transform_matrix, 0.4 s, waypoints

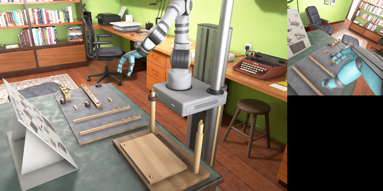R 416 58 277, 44 10 -89, 21 -98 -1, 54, tips 12 6 105, 20 72 105, 6 73 105. Base. Camera 829 972 620, -44 -79 -42, -87 49 0
matrix: 0.876 0.208 0.436 0.416 0.183 -0.978 0.098 0.058 0.447 -0.006 -0.894 0.277; gripper: 0.054; thumb: 0.012 0.006 0.105; index: 0.020 0.072 0.105; middle: 0.006 0.073 0.105
base: 0.000 0.000 0.000

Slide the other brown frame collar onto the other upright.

matrix: 0.882 -0.172 0.438 0.402 -0.152 -0.985 -0.081 -0.113 0.446 0.005 -0.895 0.256
